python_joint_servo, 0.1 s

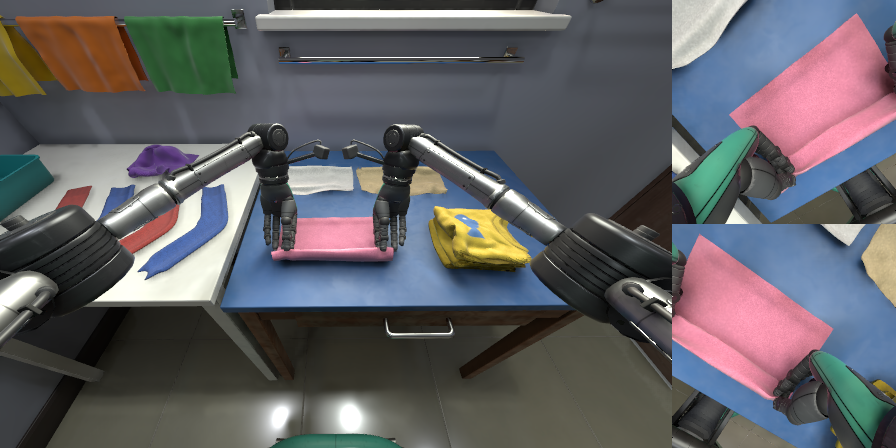R joints 80 21 -64 62 79 -109 41, 515 -100 795, -85 8 -52, 53 1 -85, 0, tips 14 36 125, 21 50 126, 8 49 125, -13 47 122, -28 49 109. L joints 83 21 -69 61 83 -107 42, 516 103 797, -85 -6 -53, -53 -1 85, 0, tips 15 -35 126, 21 -49 125, 7 -45 124, -13 -47 121, -28 -48 110. Torso joints 164. Base. Head 0 33. Camera 188 0 1205, 69 0 -72, 0 -100 0
right.servo_j([1.404, 0.358, -1.121, 1.075, 1.382, -1.901, 0.723])
right.gripper.move(0.000)
right.move_thumb(0.014, 0.036, 0.125)
right.move_index(0.021, 0.050, 0.126)
right.move_middle(0.008, 0.049, 0.125)
right.move_ring(-0.013, 0.047, 0.122)
right.move_little(-0.028, 0.049, 0.109)
left.servo_j([1.452, 0.372, -1.208, 1.072, 1.441, -1.876, 0.736])
left.gripper.move(0.000)
left.move_thumb(0.015, -0.035, 0.126)
left.move_index(0.021, -0.049, 0.125)
left.move_middle(0.007, -0.045, 0.124)
left.move_ring(-0.013, -0.047, 0.121)
left.move_little(-0.028, -0.048, 0.110)
torso.move(0.164)
base.move(0.000, 0.000, 0.000)
head.move(-0.001, 0.577)

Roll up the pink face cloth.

right.servo_j([1.398, 0.355, -1.124, 1.067, 1.375, -1.892, 0.715])
right.move_thumb(0.020, 0.076, 0.104)
right.move_index(0.019, 0.028, 0.115)
right.move_middle(0.005, 0.040, 0.120)
right.move_ring(-0.013, 0.048, 0.122)
left.servo_j([1.444, 0.374, -1.210, 1.072, 1.436, -1.867, 0.731])
left.move_thumb(0.021, -0.078, 0.103)
left.move_index(0.019, -0.027, 0.115)
left.move_middle(0.005, -0.037, 0.119)
left.move_ring(-0.013, -0.047, 0.122)
